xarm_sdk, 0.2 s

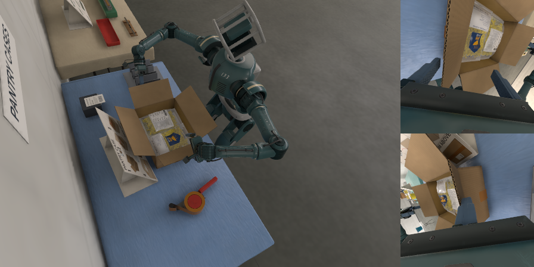R 495 -224 216, 18 66 -72, 1 -74 -67, 0. L 410 288 242, 0 -66 -75, 1 -75 66, 110. Base. Camera 754 830 1240, -34 -48 -81, -89 45 11
right.set_servo_cartesian([495.0, -224.1, 216.2, -137.0, -8.1, -7.0])
right.set_gripper_position(0)
left.set_servo_cartesian([410.1, 288.5, 242.1, 138.7, 0.3, 0.6])
left.set_gripper_position(850)
base.move(0.0, 0.0, 0.0)

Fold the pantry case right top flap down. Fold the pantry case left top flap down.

right.set_servo_cartesian([494.7, -204.7, 233.0, -137.0, -8.1, -7.0])
left.set_servo_cartesian([409.8, 271.8, 261.4, 139.7, 0.3, 0.6])
base.move(0.0, 0.1, 0.0)
